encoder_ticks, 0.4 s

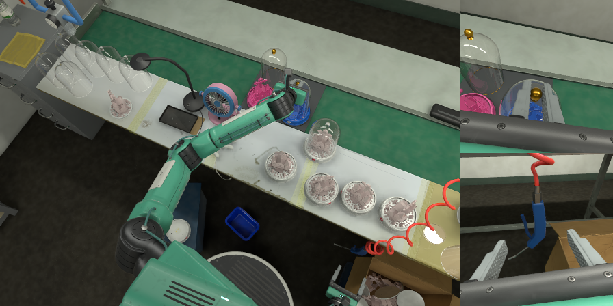R joints -5 44 -56 91 -82 -44 -63, 440 -283 594, 95 10 -30, 16 -97 16, 88. L joints 50 28 -41 83 8 -67 -132, 836 281 966, 83 19 -53, 22 -97 0, 16. Torso joints 637. Base. Camera 204 -63 2012, 23 32 -92, 63 -77 -11
1993,2548,1407,3082,1113,1549,1332,88,2615,2362,1582,2994,2139,1291,549,16,637,0,0,2048

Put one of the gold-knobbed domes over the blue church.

1993,2548,1407,3081,1112,1549,1333,88,2610,2374,1596,3053,2147,1242,544,46,638,0,0,2048
